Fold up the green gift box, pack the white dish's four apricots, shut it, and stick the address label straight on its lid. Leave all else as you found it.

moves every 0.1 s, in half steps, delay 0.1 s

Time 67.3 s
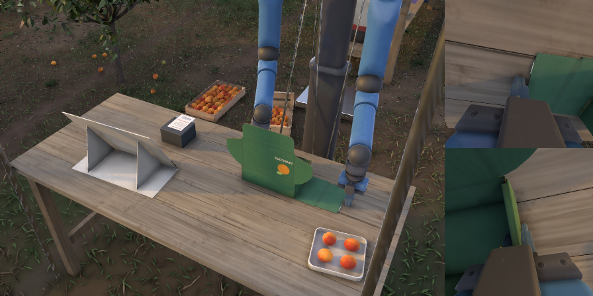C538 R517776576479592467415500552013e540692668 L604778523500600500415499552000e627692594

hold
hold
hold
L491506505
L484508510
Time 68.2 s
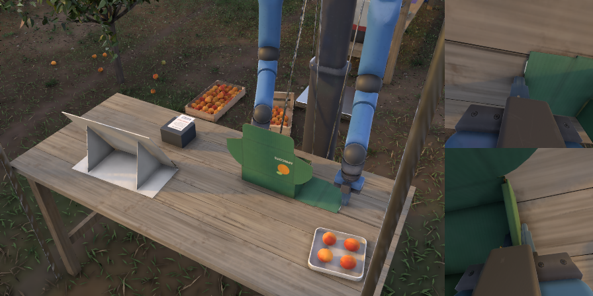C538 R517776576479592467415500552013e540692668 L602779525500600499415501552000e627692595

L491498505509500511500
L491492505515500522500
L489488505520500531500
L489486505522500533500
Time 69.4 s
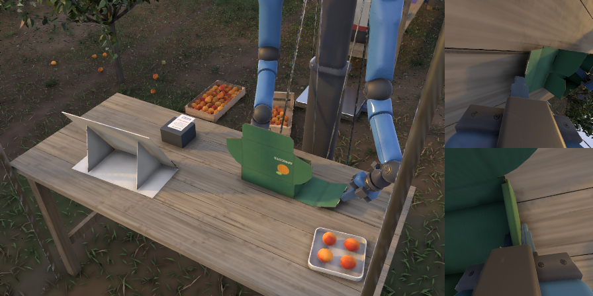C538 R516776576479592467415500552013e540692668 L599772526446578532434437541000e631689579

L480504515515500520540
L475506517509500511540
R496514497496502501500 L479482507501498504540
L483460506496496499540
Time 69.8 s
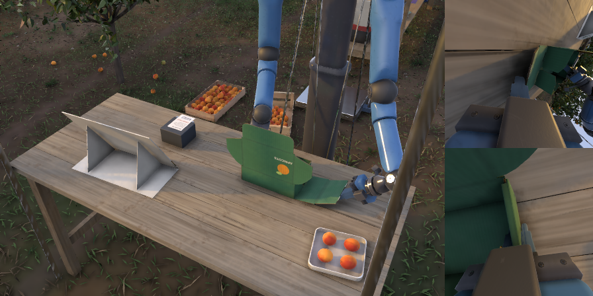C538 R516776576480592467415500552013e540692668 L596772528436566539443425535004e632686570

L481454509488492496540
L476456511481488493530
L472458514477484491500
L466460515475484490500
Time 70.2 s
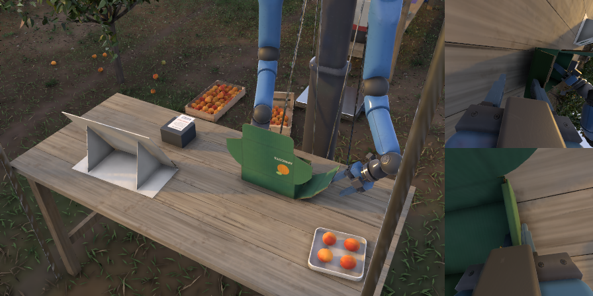C538 R516776576480592467415500552013e540692668 L591760531437574524436433539055e630692593

R499514496 L457464518473484492500
L451466521473484494500
L444472528474486496500
L434478535476488497500
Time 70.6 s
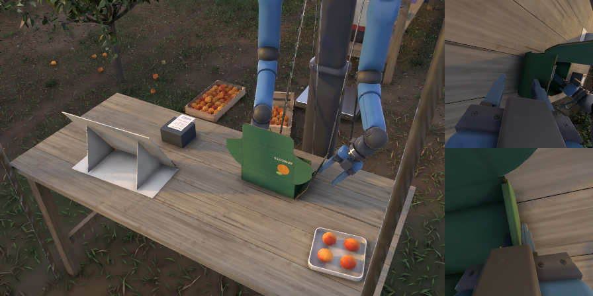C538 R516776576480592467415500552013e540692668 L580753537440580501428445544055e633692613

L430490539482490499500
L430504537488494502500
L439520532492498499500
L448534527495498495500
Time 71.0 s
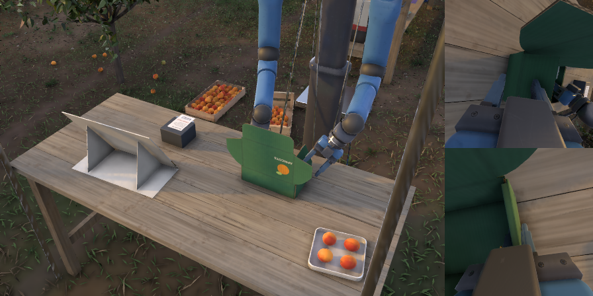C538 R516776576480592467415500552013e540692668 L567752545441580489426451545055e638691620

L463544519493500489500
L481552509488502482489
L492550503485500476500
L494542501486500472500
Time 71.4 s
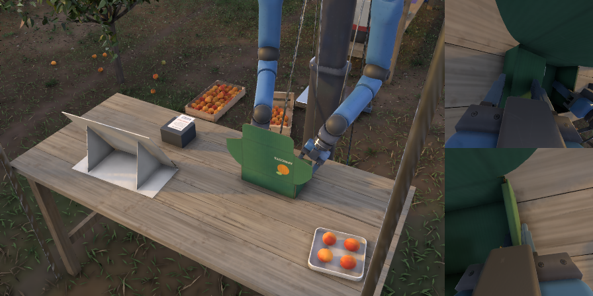C538 R516776576480592467415500552013e540692668 L561762548449585483421463548056e641691617

L496534499484500471500
L498536500484500473500
L500536498484500471497
L503530494484502471500
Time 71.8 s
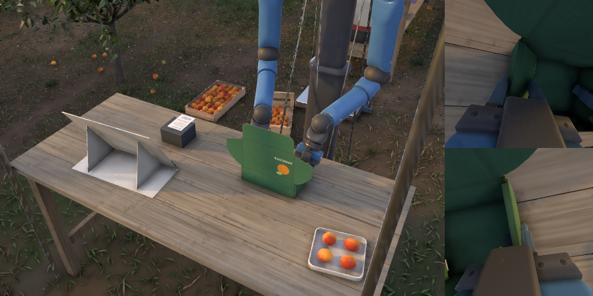C538 R516776576480592467415500552013e540692668 L561769549471591469415490552042e640692611

L505522493487500476500
L505516493489500478460
L507506493492500485460
R499514496 L503504494497500495490
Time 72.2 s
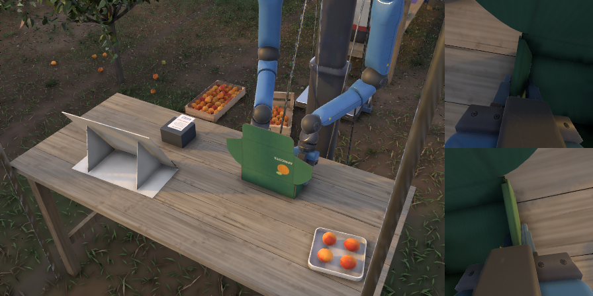C538 R516776576480592467415500552013e540692668 L563772547484591462415507552034e637692608

L507504491499500496490
L510504489497500494490
L511502491495498491490
L509500491497498494490
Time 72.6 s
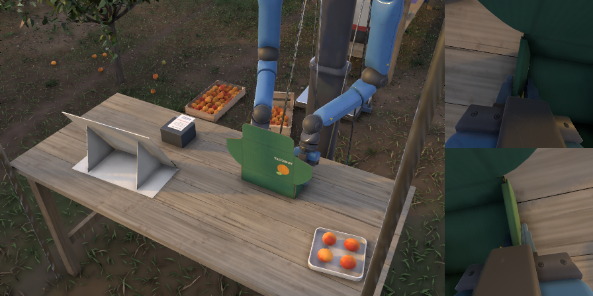C538 R516776576480592467415500553013e540692668 L563771547483591462415506553028e637692609

L509500493497498494490
L507498493497500494490
L505498495497500494490
L503500496497500494490
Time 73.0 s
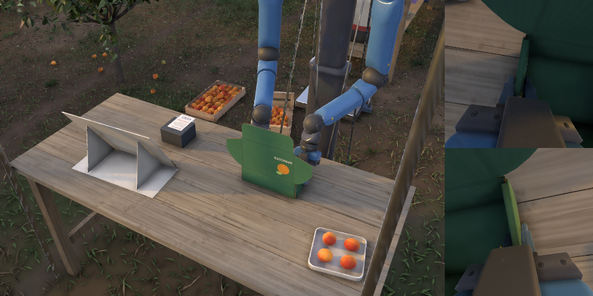C538 R517776575481592467415501552013e540692668 L564771546483591462415506552020e638692609

L503502496497500494490
L503502496497498494491
L503502496497498494491
L500502498497500494492
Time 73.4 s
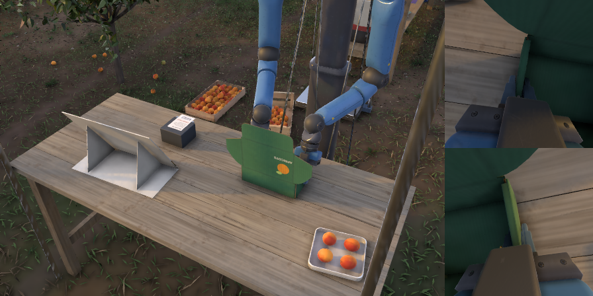C538 R517776575481592467415501552013e540692668 L565770546483591463415505552015e638692609

L498502498497500494493
L498502498497500494493
L498502498497500494493
hold
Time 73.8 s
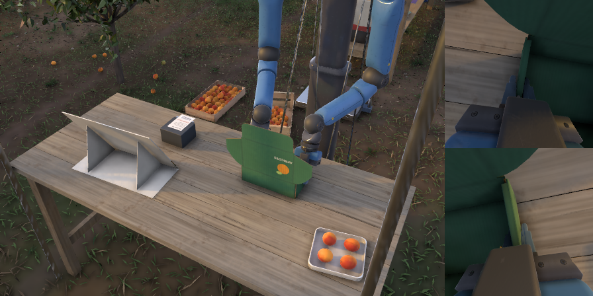C538 R517776575481592467415501552013e540692668 L565771546484591462415507552015e638692609

hold
L498508500502500502505
L498514500507500509500
L498522500505500509500
L498530500502500502505
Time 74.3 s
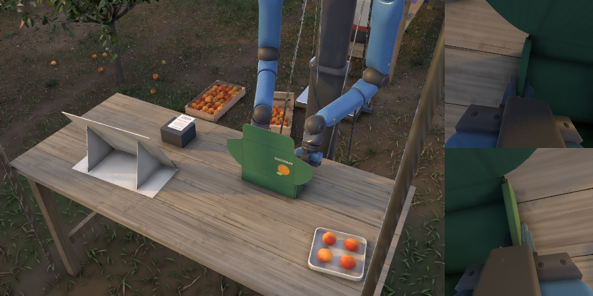C538 R517776575480592467415500552013e540692667 L564772546479591465415501552014e638692610

L500538500502500500500
L498540498
L498540498
L500542498
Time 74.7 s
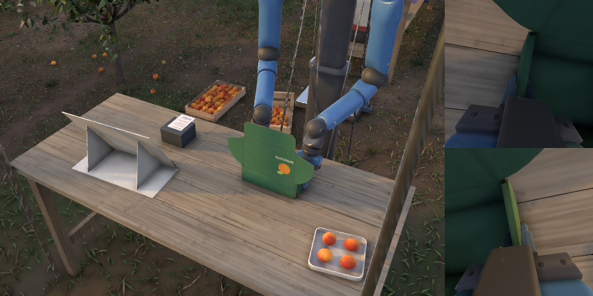C538 R517776575480592467415500552013e540692667 L564776546479591465415500552014e637692609

L500542498
hold
hold
R496510497495502503519 L499532496498500502518
